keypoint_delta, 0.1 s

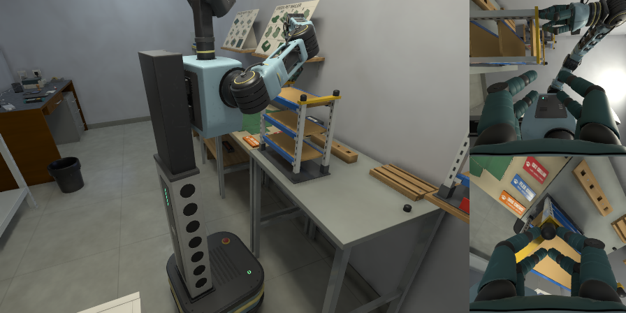R 243 219 1155, -3 100 -8, 91 0 -41, 20, tips 19 -17 131, 19 20 131, -19 7 128, -19 -9 128. L 9 209 1247, 65 1 -76, -1 -100 -3, 31, tips 19 23 131, 19 -23 131, -19 -23 131, -19 23 130. Base. Camera 1350, -2 47 88, 100 3 0

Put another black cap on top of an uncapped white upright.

R500500500491500504509500496t500496499i500506500m500510502r500491502 L500500500500504500500495500i500499500m500500500r500501500 B500500500
